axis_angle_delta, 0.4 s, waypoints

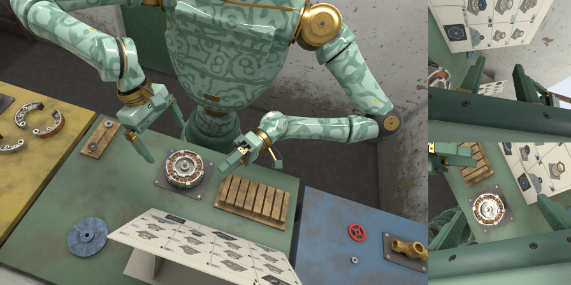R 458 -32 290, 12 46 -88, 97 -25 0, 110. L 436 117 185, 84 -51 -17, 15 -8 99, 44. Base. Camera 756 125 807, -54 -8 -84, -29 95 10

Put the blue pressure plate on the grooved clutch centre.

right position: -0.1 -0.1 0.0; rotation: 0.42 -0.90 -0.14 0.1
left position: -0.1 -0.1 0.1; rotation: 0.55 -0.83 0.05 0.1
base: 1.5 0.0 0.0
